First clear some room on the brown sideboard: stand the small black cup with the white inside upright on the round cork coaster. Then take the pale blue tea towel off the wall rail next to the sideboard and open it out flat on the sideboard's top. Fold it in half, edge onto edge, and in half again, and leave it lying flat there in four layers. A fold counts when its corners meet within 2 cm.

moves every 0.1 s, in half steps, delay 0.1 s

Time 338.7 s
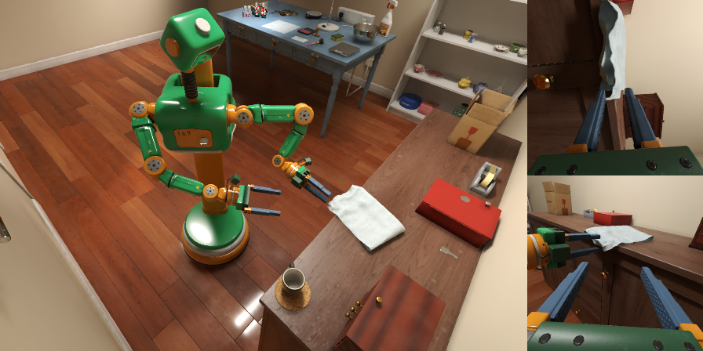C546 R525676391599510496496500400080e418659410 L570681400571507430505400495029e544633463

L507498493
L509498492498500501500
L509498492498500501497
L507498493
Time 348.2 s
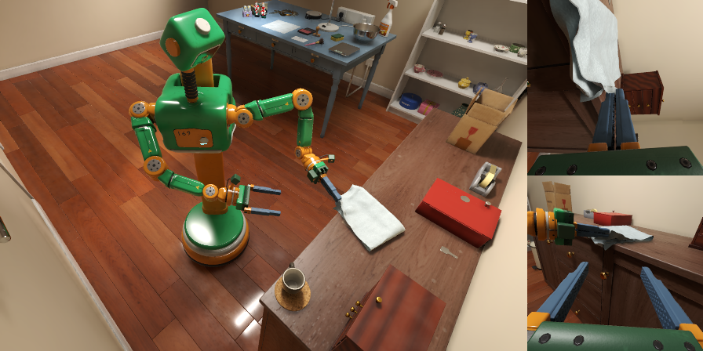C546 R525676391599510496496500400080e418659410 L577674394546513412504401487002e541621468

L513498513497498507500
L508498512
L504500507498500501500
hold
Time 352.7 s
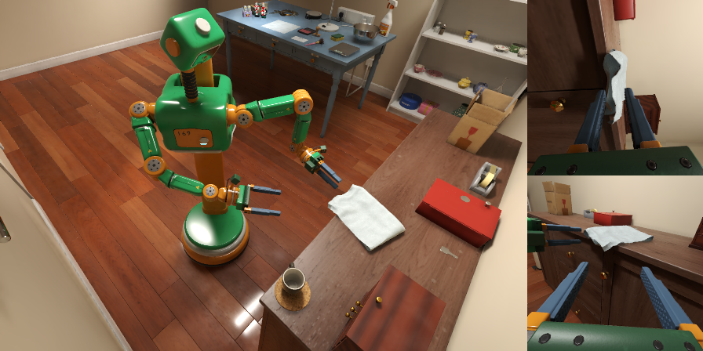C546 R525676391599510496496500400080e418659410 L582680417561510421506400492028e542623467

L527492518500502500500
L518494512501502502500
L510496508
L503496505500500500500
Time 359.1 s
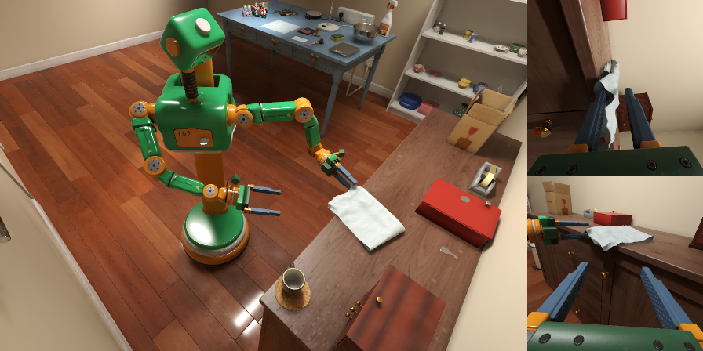C546 R525676391599510496496500400080e418659410 L595678412551501414500400500028e544630465

hold
L498498501
hold
hold
L498498501498500501472
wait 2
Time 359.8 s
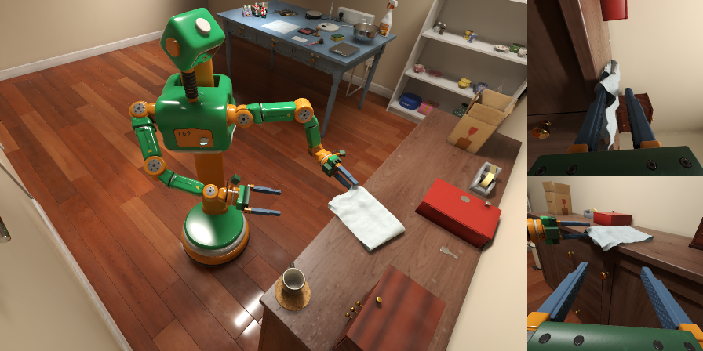C546 R525676391599510496496500400080e418659410 L596678411551500414501400500028e544631465

hold
hold
hold
hold
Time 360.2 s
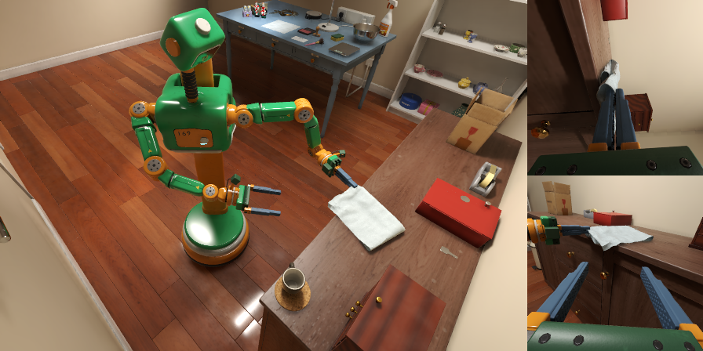C546 R525676391599510496496500400080e418659410 L596678411551500414501400500002e544631465

L499498503
L502498503
L504498507501500497500
L507498507
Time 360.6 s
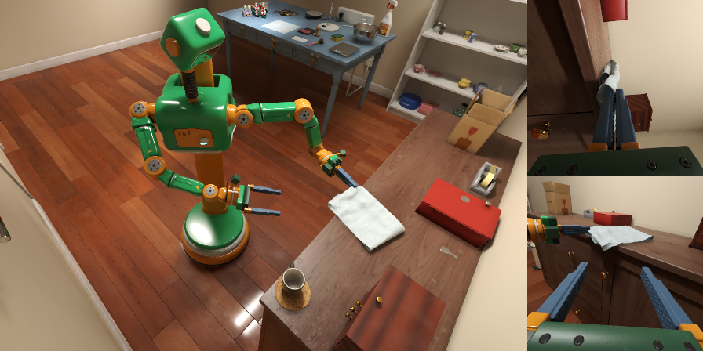C546 R525676391599510496496500400080e418659410 L596678411551500414501400500002e544631465

L510498508
L511500509
L514500510
L514498510
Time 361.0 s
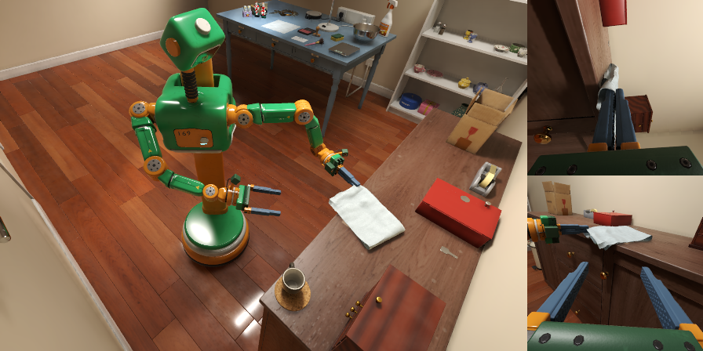C546 R525676391599510496496500400080e418659410 L599678413550500414500400500002e544632464

L511498509
L510498508
L506498506
L503498505
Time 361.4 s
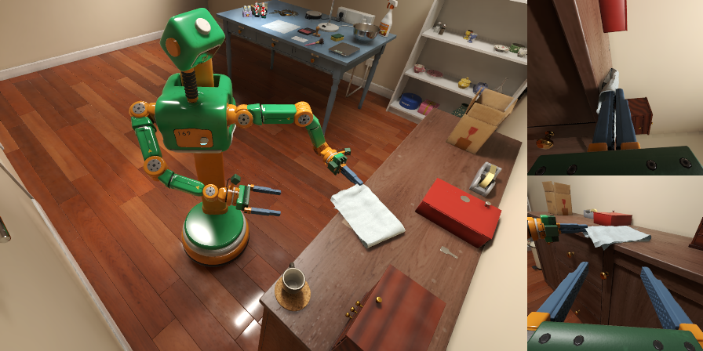C546 R525676391599510496496500400080e418659410 L602678414550500414500400500002e544634464

hold
hold
hold
L498498501499500498510
L498498501499500498504
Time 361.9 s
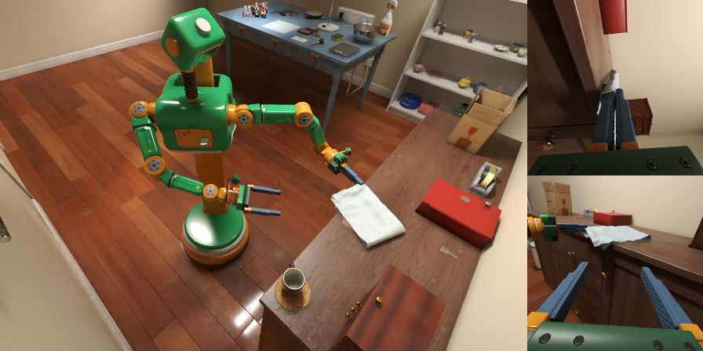C546 R525676391599510496496500400080e418659410 L602678415551500414500400500002e544634464

L497498502500500500508
hold
hold
hold
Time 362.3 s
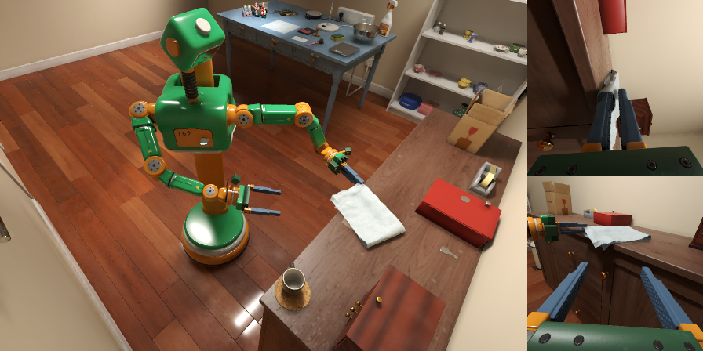C546 R525676391599510496496500400080e418659410 L602678415551500414500400500010e544634464

L497498499500500500504
hold
L497498502
L496498505
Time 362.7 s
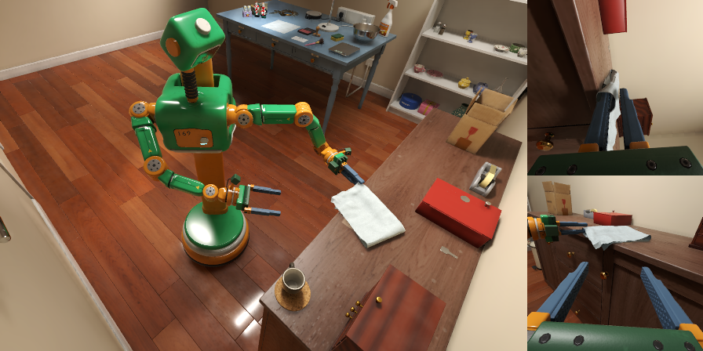C546 R525676391599510496496500400080e418659410 L602678414551500414500400500014e544634464

L496498508
L492500510
L490500514
L489500517
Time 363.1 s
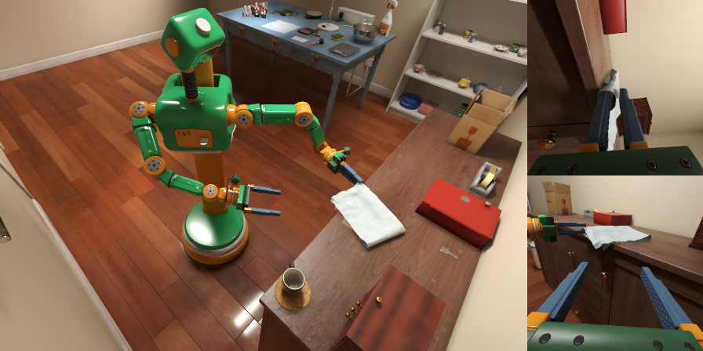C546 R525676391599510496496500400080e418659410 L601678416551500414500400500014e544634464

L489500517
L488500518
L486500522
L482502524
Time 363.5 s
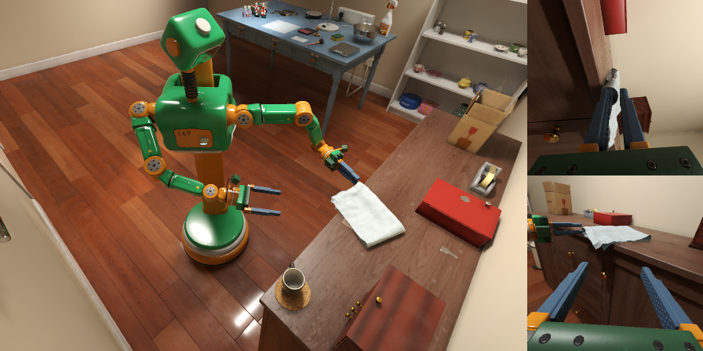C546 R525676391599510496496500400080e418659410 L599678420551500414500400500014e544634464

L479504523500500500505
L475504517500498500500
L470508505502496499509
L463512495502494499500
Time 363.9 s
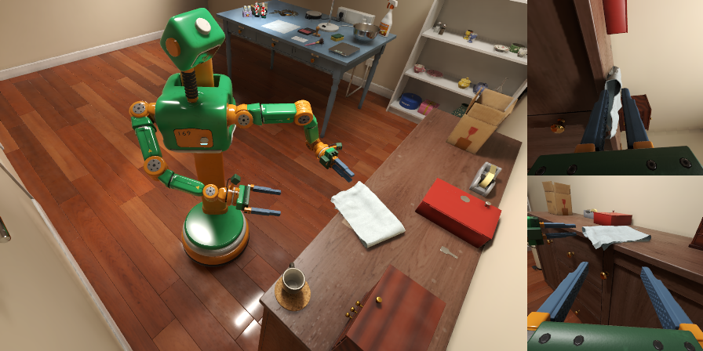C546 R525676391599510496496500400080e418659410 L595679424552500415500400499027e544633464

L459514489501494502510
L458516484501494502500
L457516483501492502511
L457516483501492502500
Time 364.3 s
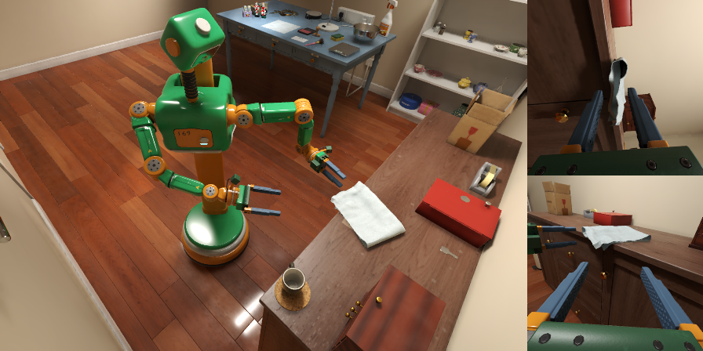C546 R525676391599510496496500400080e418659410 L586683421557502418501400498047e544631465

L458516484501494502508
L461516485501494502500
L468512488500496500503
L478506493500498500500
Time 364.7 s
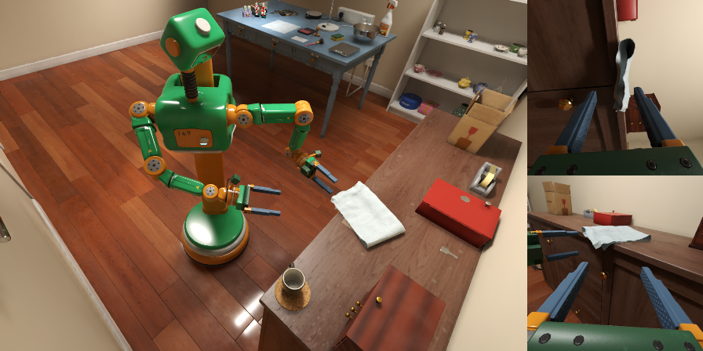C546 R525676391599510496496500400080e418659410 L578686418563503422502400497060e544633464

L488504496
L494502499500500500500
hold
hold
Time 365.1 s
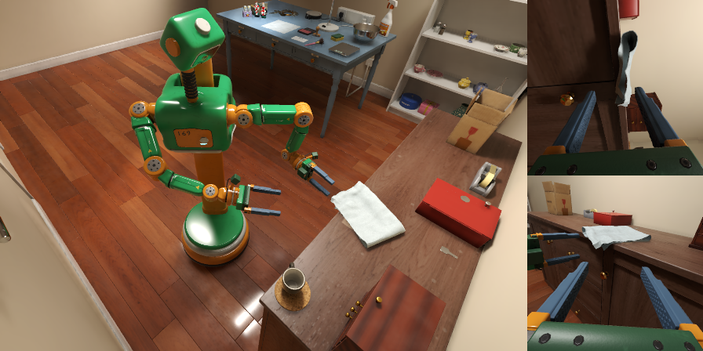C546 R525676391599510496496500400080e418659410 L576687417563503423502400497060e544635463

L503494501500502500497
L511492498499502498490
L517488493499502498500
L522486490497504499493
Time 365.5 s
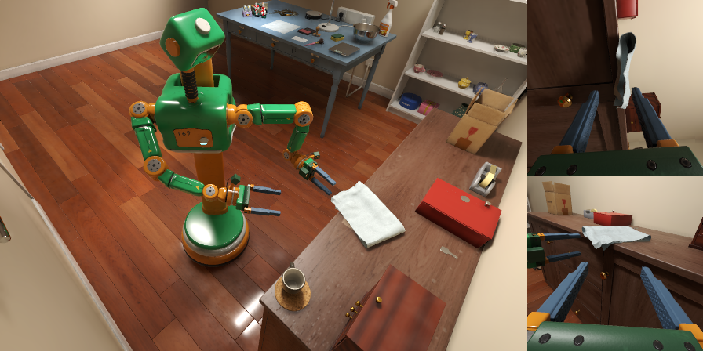C546 R525676391599510496496500400080e418659410 L578686416562503422501400497050e544634464

L524484489496506498500
L524484489496504498497
L521488491499502498500
L515492490499502498500
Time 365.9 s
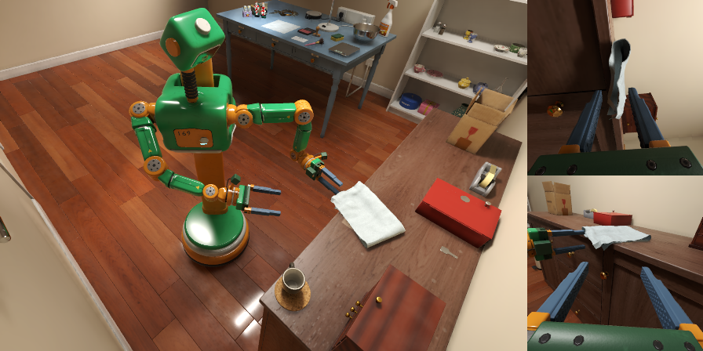C546 R525676391599510496496500400080e418659410 L584683413560500420500400500040e544632464

L511494488
L508498487
L509500489
L509498489
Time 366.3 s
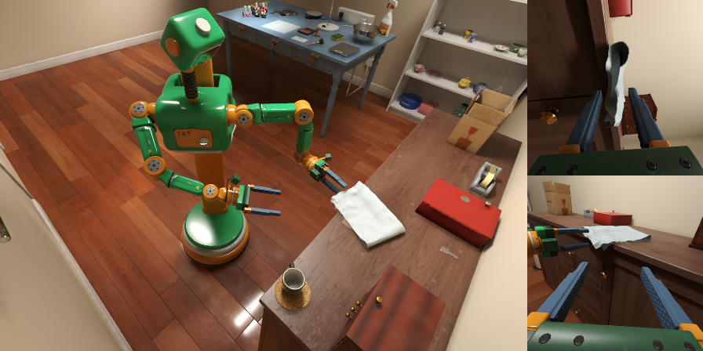C546 R525676391599510496496500400080e418659410 L587683410559500419500400500040e544632464

L508498487
L507498488
L504498492
L502500496
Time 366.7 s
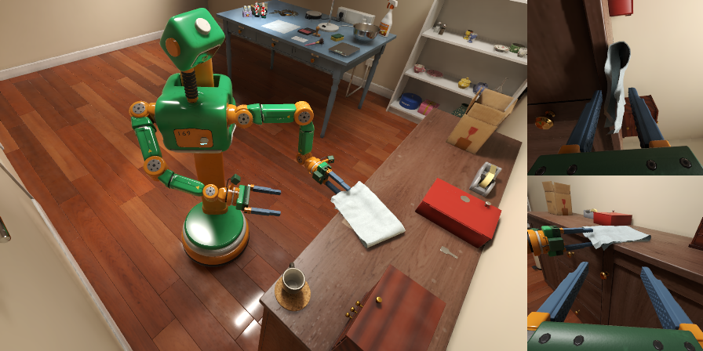C546 R525676391599510496496500400080e418659410 L589683407559500419500400500040e544633464

L502500499
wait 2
L497498502
hold
L498498501500500500497
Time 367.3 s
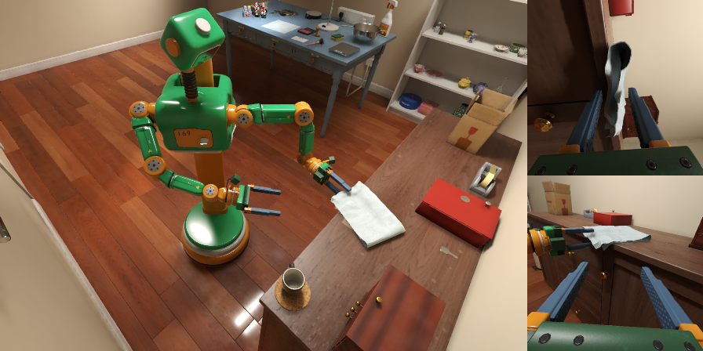C546 R525676391599510496496500400080e418659410 L589683407559500419500400500040e544633463

L500498500
L501496497500500500493
L501494497
L500492500500498500495
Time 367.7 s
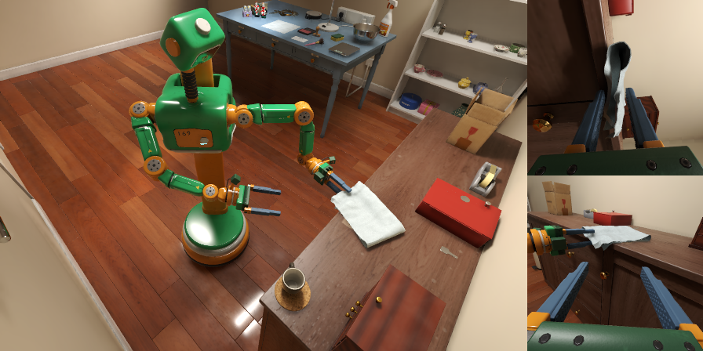C546 R525676391599510496496500400080e418659410 L590682406559500419500400500032e544633463

L497490502
L495488503500500500497
L496490505
L496494505
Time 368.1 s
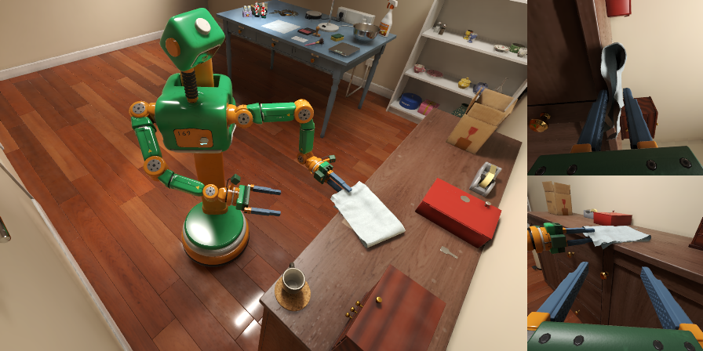C546 R525676391599510496496500400080e418659410 L590680406560500420500400500024e544631464

hold
L497498502
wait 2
L498496504
L498494504
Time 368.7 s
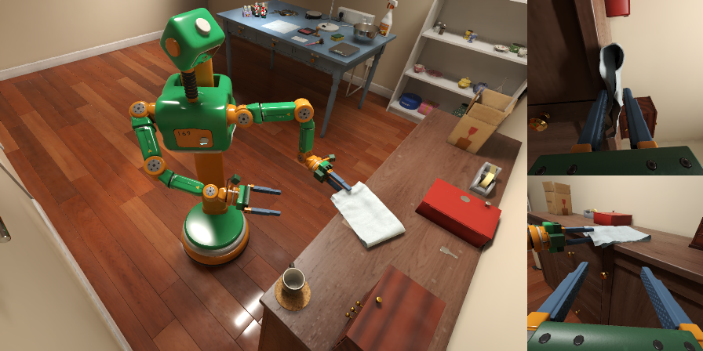C546 R525676391599510496496500400080e418659410 L589680407560500420500400500024e544630464

L495490503499500498500e498496508
L495488503e498494508
L498486501e499494506
L500484500
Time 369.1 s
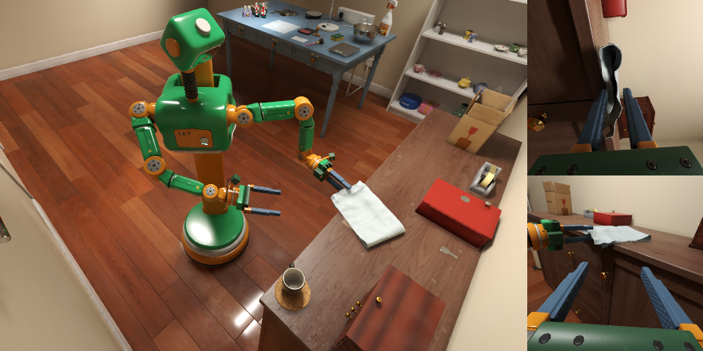C546 R525676391599510496496500400080e418659410 L589678407560500420500400500024e543629466

L500484500
L499484498
L499486498
L500488500
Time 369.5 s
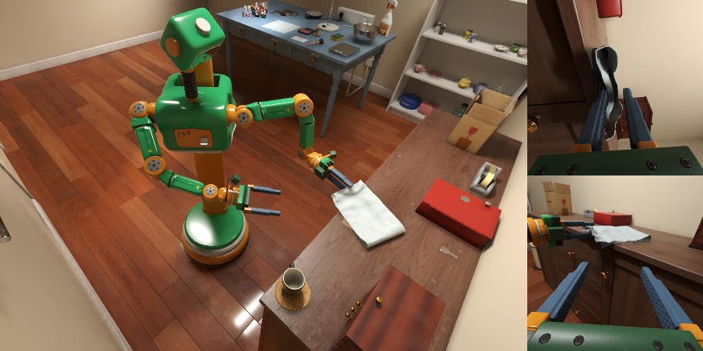C546 R525676391599510496496500400080e418659410 L589675407560500420500400500024e543626467

hold
hold
L497498502
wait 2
L498500504
L494504506500500500503
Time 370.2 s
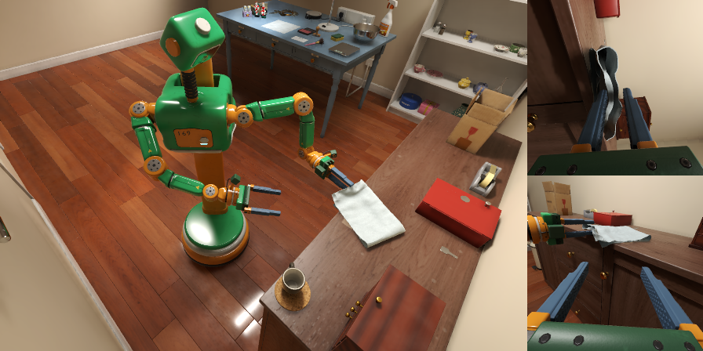C546 R525676391599510496496500400080e418659410 L589674407560500420500400500024e543625467

L492506510
L492508513498500501504
L491508511
L491508511500500500503
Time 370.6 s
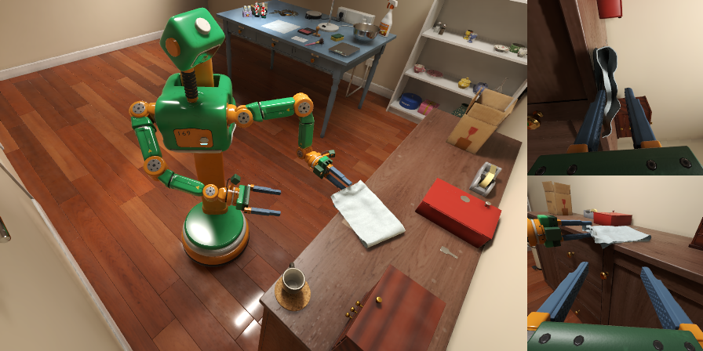C546 R525676391599510496496500400080e418659410 L588676409560500420500400500029e543626467

L491508511
L492510510500500500503
L492510510
L492512510500500500505
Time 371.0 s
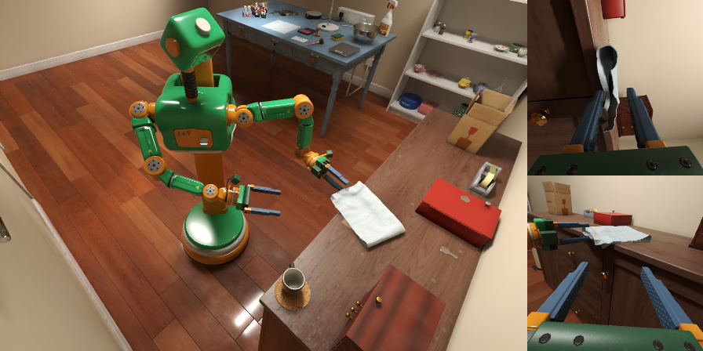C546 R525676391599510496496500400080e418659410 L587678411560500420500400500035e543628467

L494512509
L494514506500500500506
L494514506
L496514505
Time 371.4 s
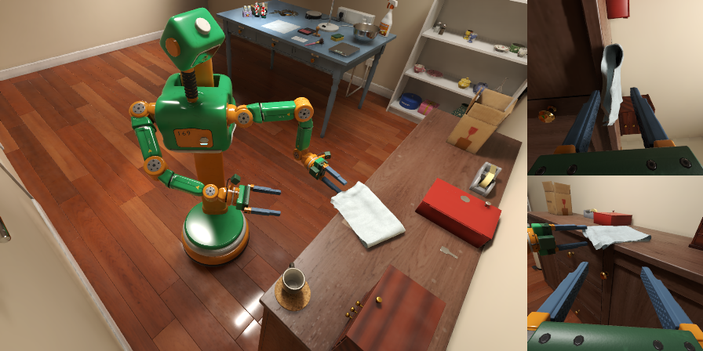C546 R525676391599510496496500400080e418659410 L586681412559500420500400500046e544630466

L498510504
L497506502
L497504502
L498500501500500500503
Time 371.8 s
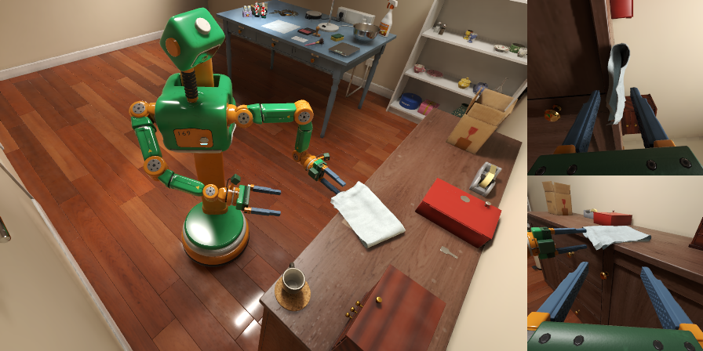C546 R525676391599510496496500400080e418659410 L585684413559500420500400500046e544633465

hold
hold
hold
hold
L502498496
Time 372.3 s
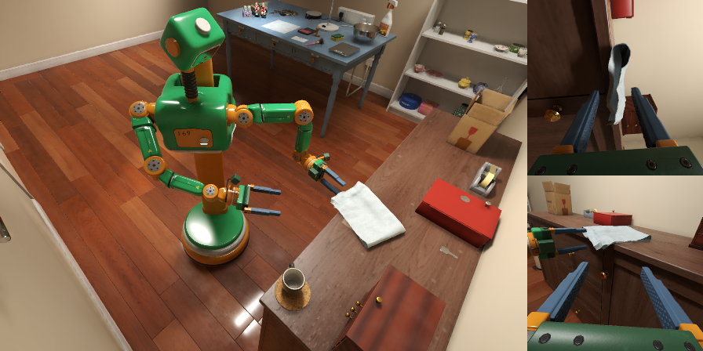C546 R525676391599510496496500400080e418659410 L585684413559500420500400500049e544633465

L506500491
L511500483
L514498478
L514498478
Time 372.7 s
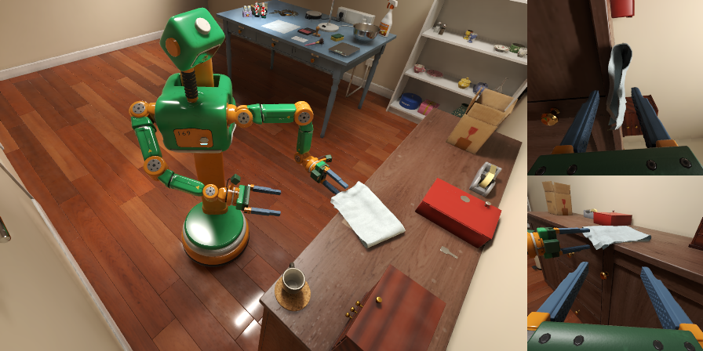C546 R525676391599510496496500400080e418659410 L588684409559500420500400500049e544633464

L512496482
L507492488502500499500
L501490494
R497498502 L498488501
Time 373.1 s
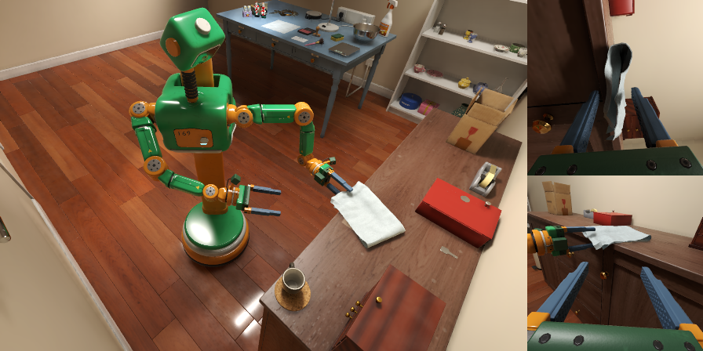C546 R525676391599510496496500400080e418659410 L590683406559500420500400500049e544634464

L496488505
L494488506
L494488506
L496488508
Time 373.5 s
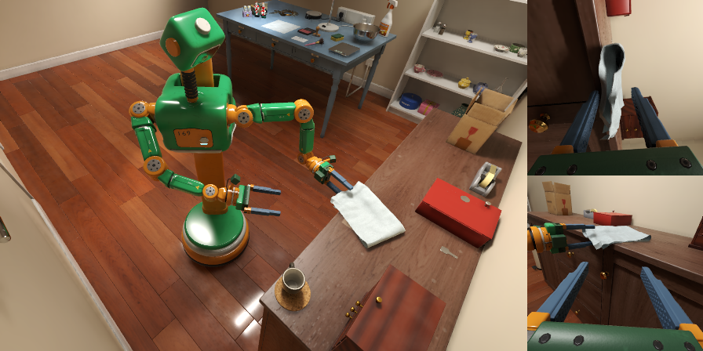C546 R525676391599510496496500400080e418659410 L590680406559500420500400499049e544631465

L494490506
L495490503
L498492504
L498496504
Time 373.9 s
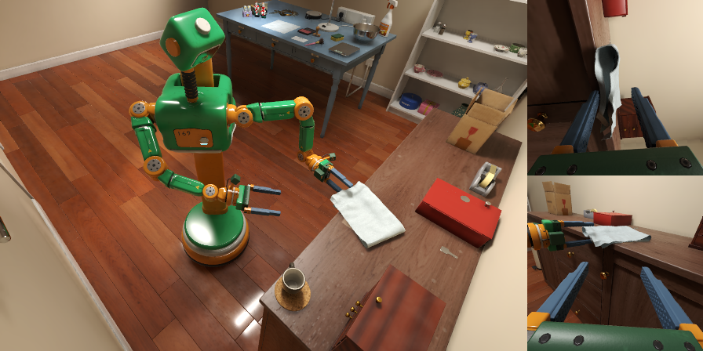C546 R525676391599510496496500400080e418659410 L589678407559500420500400499049e543629466

L497498502
hold
hold
L497504502500500500491
L497510502500500500483
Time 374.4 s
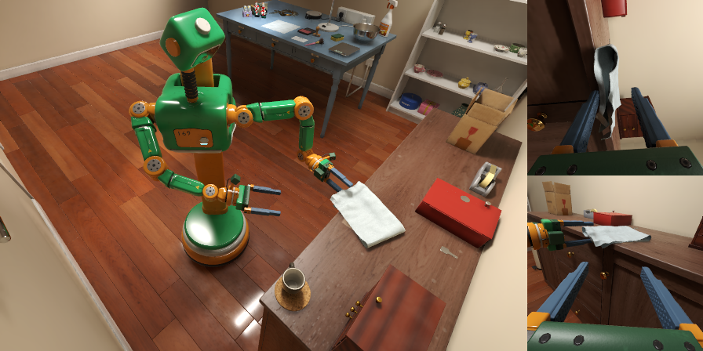C546 R525676391599510496496500400080e418659410 L589678407559500420500400500049e543629466

L498510504
L498508504500500500492
L497508502
L497508502500500500492
